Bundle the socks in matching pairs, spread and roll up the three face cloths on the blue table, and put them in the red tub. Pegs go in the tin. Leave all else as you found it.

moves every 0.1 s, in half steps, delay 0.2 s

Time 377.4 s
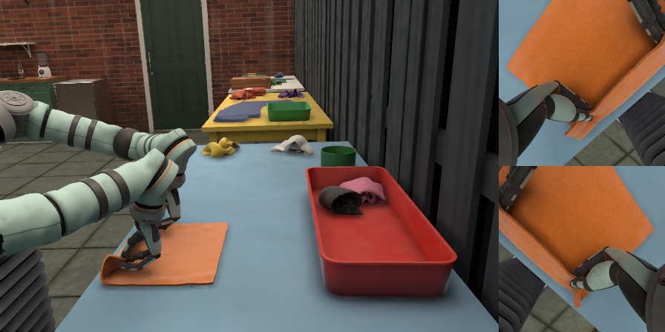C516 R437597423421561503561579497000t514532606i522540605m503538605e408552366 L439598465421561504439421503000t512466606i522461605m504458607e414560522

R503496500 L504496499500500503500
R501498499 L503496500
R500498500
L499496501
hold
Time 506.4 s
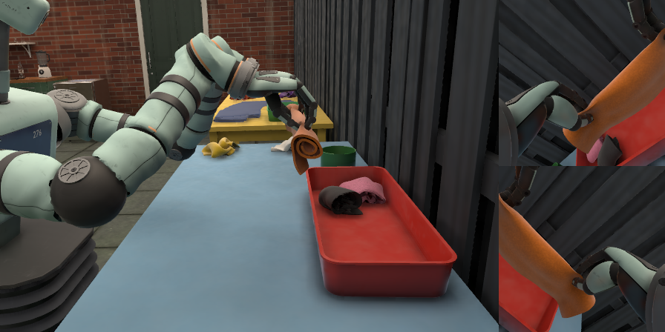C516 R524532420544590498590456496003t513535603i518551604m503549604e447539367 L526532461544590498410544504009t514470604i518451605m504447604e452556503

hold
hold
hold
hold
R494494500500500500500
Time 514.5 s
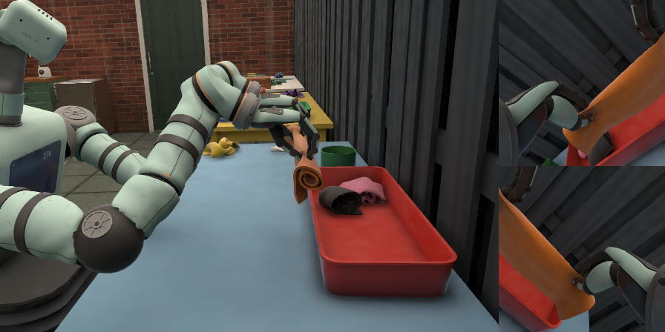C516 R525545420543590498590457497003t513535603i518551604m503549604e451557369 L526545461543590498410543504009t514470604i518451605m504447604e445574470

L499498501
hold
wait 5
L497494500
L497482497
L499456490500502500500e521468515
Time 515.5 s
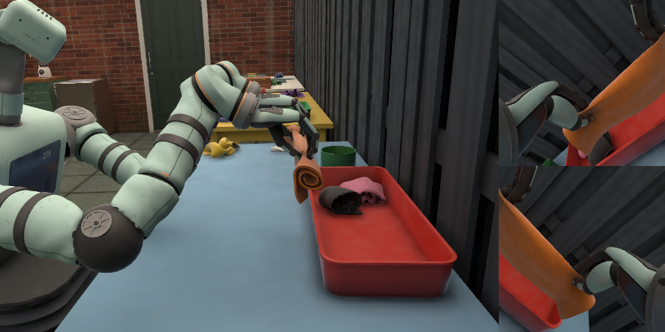C516 R525545420543590498590457497003t513535603i518551604m503549604e451557369 L527545461543590498410543504009t514470604i518451605m504447604e445574470

L497422477500506500500e538444530
L490398462500510500500e544422538
L481398451499514499500e543416548
L476416445499518499500e538424564
L476454451499518499500e536440581
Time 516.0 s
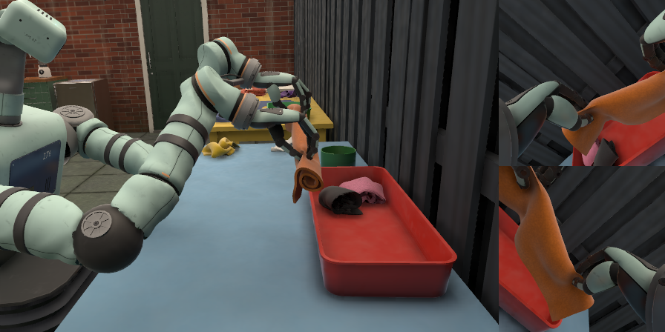C516 R525546420543590498590457497003t513535603i518551604m503549604e451557369 L526530456542590496410543508009t514470604i518451605m504447604e451562474

L484492465499514501500e529456599
L494524483e520466607
L503550506e512476613
L507566527496498501500e502480615
L511576548497490503500e493482609
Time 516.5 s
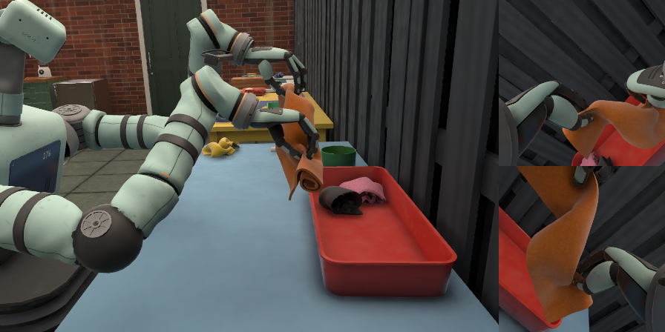C516 R525546420543590498590457497003t513535603i518551604m503549604e451557369 L522521444543590492412543518009t514470604i518451605m503447604e459547496

L513574561499486501500e488482595
L511564562499484501500e485486575
L507546552497486503500e485488555
L503528534500490503500e492494528
Le497498508
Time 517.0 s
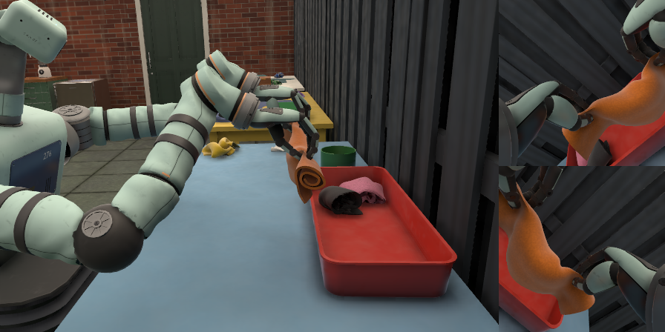C516 R525545420543590498590457497003t513535603i518551604m503549604e451557369 L526541457543590496410544508009t514470604i518451605m504447604e458541523

L499498501
hold
hold
hold
hold
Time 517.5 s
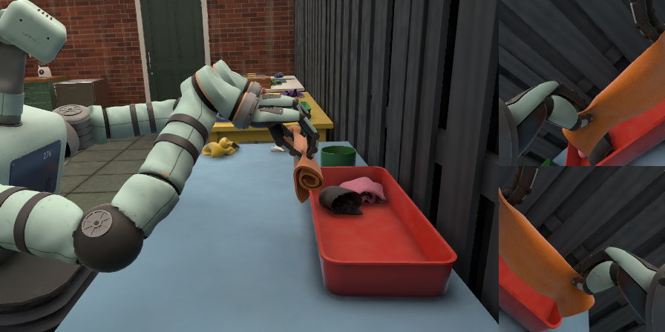C516 R525545420543590498590457497003t513535603i518551604m503549604e451557369 L527545461542591498410542504009t513470603i518451605m504447604e456540527

hold
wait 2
Le494468509
Le489438514
Le486430511
Le484430504
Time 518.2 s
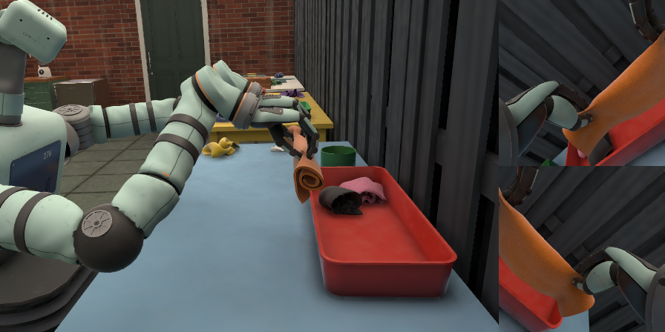C516 R525545420543590498590457497003t513535603i518551604m503549604e451557369 L527545461543590498410543504009t513470603i518451605m504447604e455533529

Le483436500
Le483434492
Re501500501 Le482436487
Le480442486
hold
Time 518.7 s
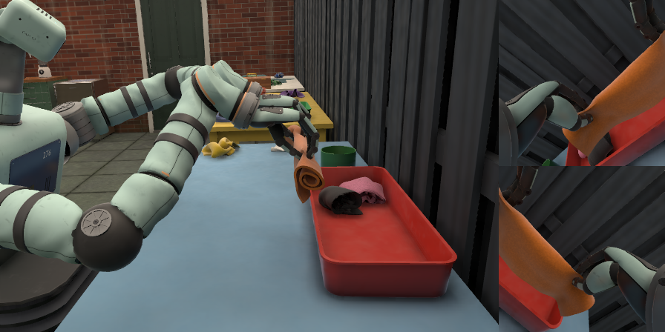C516 R525545420543590498590457497003t513535603i518551604m503549604e451557369 L527545461543590498410543504009t513470603i518451605m504447604e451517530

hold
Le501500496
hold
hold
hold
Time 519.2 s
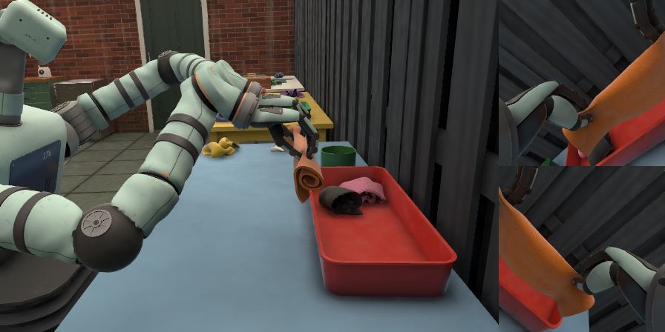C516 R525545420543590498590457497003t513535603i518551604m503549604e451557369 L527545462542591498410542504008t513470603i518451605m504447604e448509528

R497496500e500474483
Re497450469
Re496442467
Re494444472
R496496499501500501500
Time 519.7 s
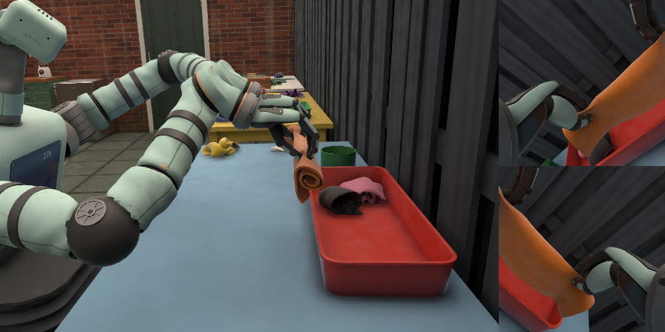C516 R525546420543590497590457497003t513535603i518551604m503549604e451551365 L527545461542591498409542504008t513470603i518451605m504447604e448509528

R497494500e499486496
hold
hold
hold
hold
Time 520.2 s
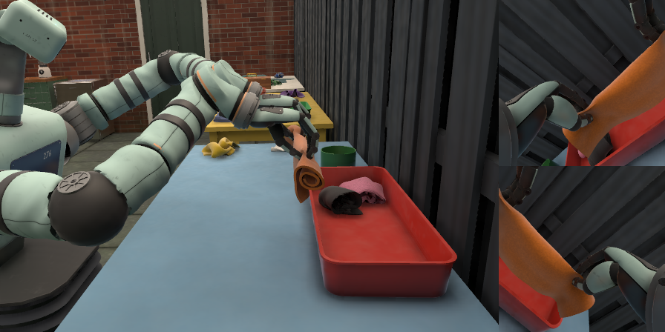C516 R525545420543590498590457496003t513535603i518551604m503549604e450543361 L527545461542591498410542504008t513470603i518451605m504447604e448509528

hold
hold
R507498499 L507500499
R521500496 L520502497
R535504496 L535504496
R548506494 L548506494
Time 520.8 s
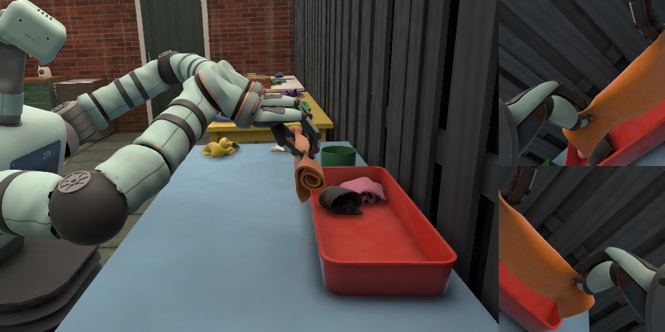C516 R526545420543590498590457496003t513535603i518551604m503549604e450543361 L528545461542591498409542504008t513470603i518451605m504447604e448509527

R562508491 L562508491500500497500
R574508491500500497500 L574510491e525530443
R578508490 L578512490
R576510491 L575508490
R565508491 L565508491
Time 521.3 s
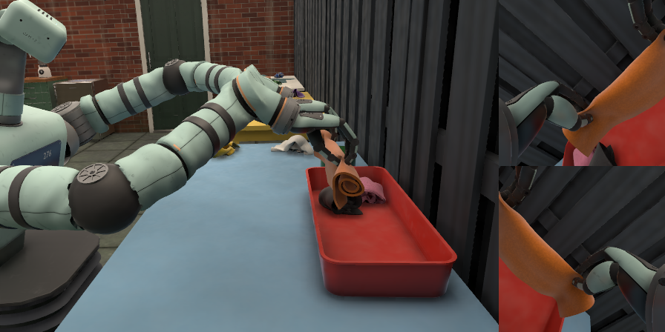C516 R546549418542591498590458496003t513535603i518551604m503549604e453542371 L548549459542591498409542504008t513470603i518451605m504447604e455517514

R552504493 L554506494
R538502496501500496500 L538504496
R524500496 L523502497
R508498497 L510500499
L500498500500500497500
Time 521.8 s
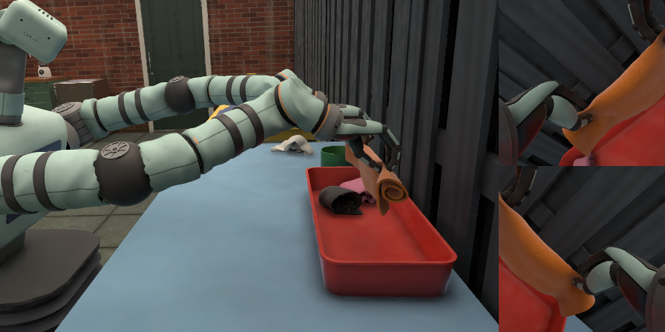C516 R560551416543590498590457496003t513535603i518551604m503549604e455539383 L562551457542591498409542504008t513470603i518451605m504447604e458525500

R494496500
L493496501500500497500
hold
hold
hold
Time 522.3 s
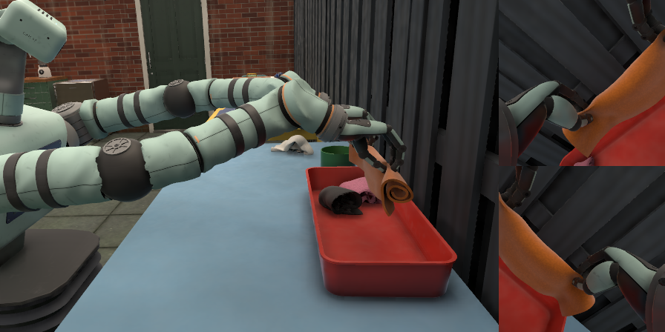C516 R561551416544590498590456496003t513535603i518551604m503549604e455538385 L563551457544590498410544504008t513470603i518451605m504447604e458527497

hold
L490496501
R492496500 L489496503
hold
R493496499
hold
